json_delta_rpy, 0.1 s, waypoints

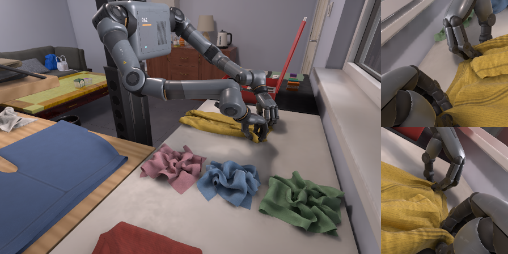R 679 -106 775, 10 14 -99, 52 83 17, 4, tips 18 41 120, 25 60 123, 6 64 123, -14 63 121. L 688 41 775, 13 -13 -98, -73 65 -18, 2, tips 18 -43 119, 25 -60 122, 6 -63 123, -14 -63 121. Base. Camera 840 -844 1199, -46 75 -47, 85 52 0

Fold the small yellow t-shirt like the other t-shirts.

{"right": {"position": {"x": 1.1, "y": 1.5, "z": -5.2}, "rotation": {"roll": 0.0, "pitch": 0.2, "yaw": -0.4}, "grip": 0.14, "thumb": {"thumb_x": -1.1, "thumb_y": -8.9, "thumb_z": 3.3}, "index": {"index_x": 0.0, "index_y": 4.0, "index_z": 1.5}, "middle": {"middle_x": 0.0, "middle_y": 0.5, "middle_z": 1.1}, "ring": {"ring_x": 0.1, "ring_y": -0.3, "ring_z": 0.0}}, "left": {"position": {"x": 1.6, "y": -0.5, "z": -4.0}, "rotation": {"roll": 0.1, "pitch": 0.1, "yaw": 0.0}, "grip": 0.22, "thumb": {"thumb_x": -1.0, "thumb_y": 14.6, "thumb_z": 4.0}, "index": {"index_x": 0.0, "index_y": -5.6, "index_z": 2.0}, "middle": {"middle_x": 0.0, "middle_y": -2.3, "middle_z": 1.4}, "ring": {"ring_x": -0.1, "ring_y": -0.6, "ring_z": 0.0}}}
